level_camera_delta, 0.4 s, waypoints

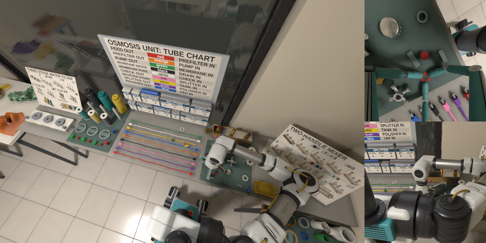R 168 993 228, 0 100 0, -97 0 -24, 17, tips 0 -13 166, 14 7 167, -14 8 167. Base. Camera 972, 0 86 51, 100 0 0

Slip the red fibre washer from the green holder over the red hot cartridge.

R539384600500534501485t500510495i486493492m515492492 B500500500
